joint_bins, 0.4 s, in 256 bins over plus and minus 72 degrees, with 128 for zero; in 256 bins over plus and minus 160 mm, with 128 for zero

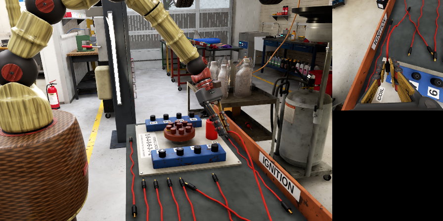R joints -17 33 31 76 -52 41 -55, 733 68 138, 31 -44 -84, -90 -42 -12, 14. Torso joints 336. Base. Camera 479 -814 548, 3 94 -34, 100 -5 -4

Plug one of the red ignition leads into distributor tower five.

105 128 136 127 97 156 158 1 128 128 128 128
